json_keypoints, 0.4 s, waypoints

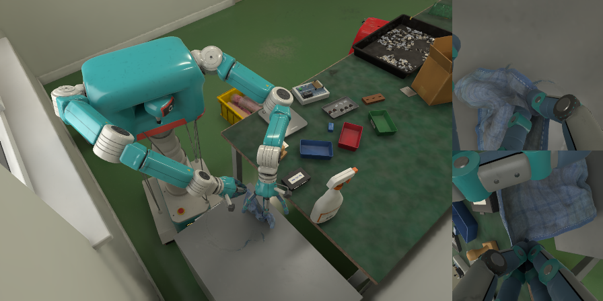R 504 191 808, 3 72 -69, -75 -44 -50, 0, tips 0 -6 125, 5 0 127, 0 4 127, -7 0 128. L 617 223 807, 44 -26 -86, 78 -36 51, 0, tips 0 9 125, 75 0 122, 0 -3 127, -75 0 122. Camera 1002 -49 1756, -58 22 -79, 41 91 -5
{"right": {"points": [499.6, 103.7, 890.1, 511.1, 195.0, 812.5, 496.2, 186.2, 802.5], "thumb": [0.0, -5.7, 125.3], "index": [5.2, 0.0, 127.3], "middle": [0.0, 3.9, 127.0], "ring": [-6.9, 0.0, 127.9]}, "left": {"points": [564.5, 254.4, 910.2, 624.8, 219.2, 812.1, 609.2, 226.5, 802.0], "thumb": [0.0, 8.6, 125.0], "index": [75.4, 0.0, 121.7], "middle": [0.0, -2.7, 126.5], "ring": [-75.4, 0.0, 121.9]}}

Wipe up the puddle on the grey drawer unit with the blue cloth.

{"right": {"points": [501.5, 68.0, 860.0, 515.9, 150.3, 773.2, 500.5, 141.1, 764.3], "thumb": [0.0, 27.2, 97.9], "index": [-40.9, 0.0, 82.8], "middle": [0.0, -42.8, 83.5], "ring": [40.2, 0.0, 82.4]}, "left": {"points": [567.9, 207.4, 872.3, 629.2, 173.5, 774.4, 613.4, 180.1, 764.2], "thumb": [0.0, -23.6, 98.7], "index": [76.0, 0.0, 121.4], "middle": [0.0, 42.8, 82.1], "ring": [-75.3, 0.0, 122.0]}}
